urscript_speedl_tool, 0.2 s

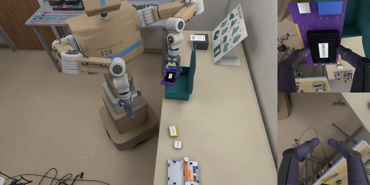R -117 850 518, 7 97 -22, 48 -23 -85, 16, tips 0 -17 146, 0 16 147. L 124 842 797, -8 97 -25, 96 1 -28, 50, tips 0 33 146, 0 -33 146. Base. Camera 1822, -7 78 63, 100 9 0

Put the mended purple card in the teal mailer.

speedl(in_tool([-0.001, -0.001, 0.000, 0.00, 0.00, 0.00]), a=5) # right
rq_move(222) # right
set_thumb([0.000, 0.000, 0.000]) # right
set_index([0.000, 0.000, 0.000]) # right
speedl(in_tool([0.000, -0.001, -0.001, 0.00, 0.00, 0.00]), a=5) # left
rq_move(183) # left
set_thumb([0.000, 0.000, 0.000]) # left
set_index([0.000, 0.000, 0.000]) # left
set_base([-0.109, 0.095, 0.38])
